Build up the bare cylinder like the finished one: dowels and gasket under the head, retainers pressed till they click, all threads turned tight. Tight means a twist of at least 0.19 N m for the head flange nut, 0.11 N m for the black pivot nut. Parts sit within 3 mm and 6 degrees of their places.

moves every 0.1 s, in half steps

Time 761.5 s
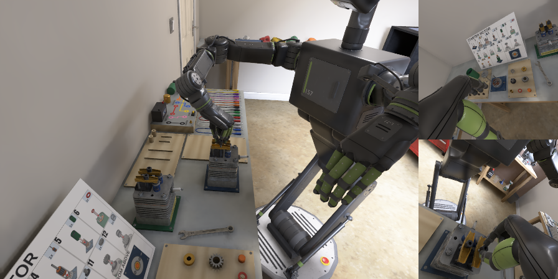C534 R514615422500600499598500478003t516534625i516558626m507545563r490543556l478542551e509558495 L565577334500600501591500542096t515512623i521394624m504394625r487393622l472396602e644575323

R502504502500500502500
R502504504
R502504504
R502506504
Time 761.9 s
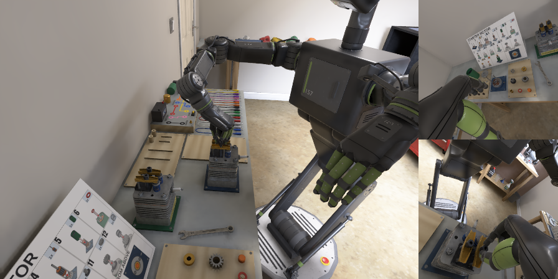C534 R514616422499600500598501478003t516534625i516559626m507545563r490543556l478542551e509558495 L565577334500600501591500542096t515512623i521394624m504394625r487393622l472396602e644575323

hold
hold
R500500502500516500500t502512496i501489496e500492512
R500500502500534500500t502514495i501487495
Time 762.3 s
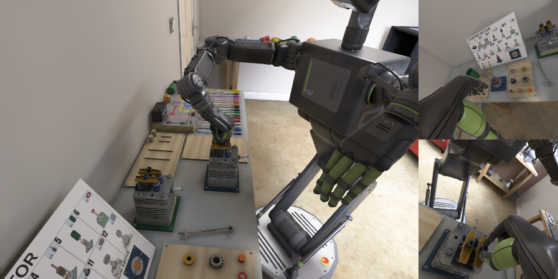C534 R515616422499600500597501474003t516534625i516558625m507545563r490543556l478542551e509558496 L565577334500600501591500542096t515512623i521394624m504394625r487393622l472396602e644575323

R500500504500554500500
R500502502500570500500t502515495
R500502502498584500500e506480568
R500500504498594500500
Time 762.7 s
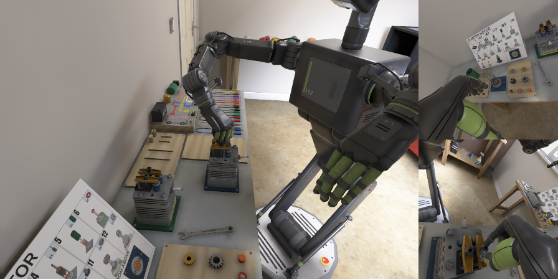C534 R514617422499600500572501431002t516534624i516558625m507545563r490543556l478542551e510555509 L565577335500600501591500542096t515512623i521394624m504394625r487393622l472396602e644575323

R502500504498590500500e516454558
R502500502498582500500
R502500502498570500500e518430511
R500500502500556500500
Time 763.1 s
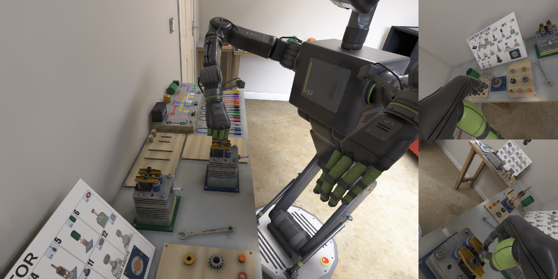C534 R514617422499600499519499402002t516534624i516558625m507545563r490543556l478542551e513543517 L565577335500600501591500542096t515512623i521394624m504394625r487393622l472396602e644575323

R500500502500546500500e519426475
R500500502500542500500
R500500502500542498500e519446471
R502500504500544498500e504490492
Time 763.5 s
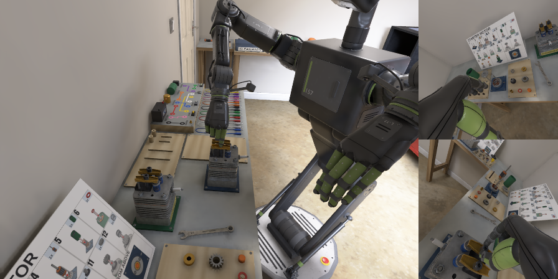C534 R514617422500600500487500401002t516534624i516558625m507545563r490543556l478542551e518528511 L565577334500600501591500542096t515512623i521394624m504394625r487393622l472396602e644575323

R502500504500550500500e486534514
R500500502500556500500e477560517
R500500502498560500500e476568507
R500500504500574500500e479556479
